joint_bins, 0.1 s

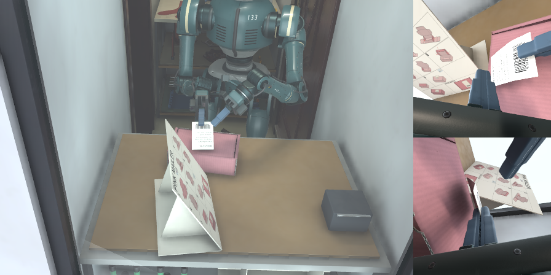R joints 18 -1 -28 104 -15 -48 -67, 591 -29 945, 95 22 -24, 24 2 97, 0. L joints 51 12 -30 85 46 -71 -68, 636 30 990, 56 -56 -61, -74 -1 -67, 0. Torso joints 372. Base. Camera 1832 256 1769, -80 -17 -57, -23 97 4

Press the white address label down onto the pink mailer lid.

127 127 126 129 119 125 133 1 135 123 126 116 125 121 136 0 128 128 128 128
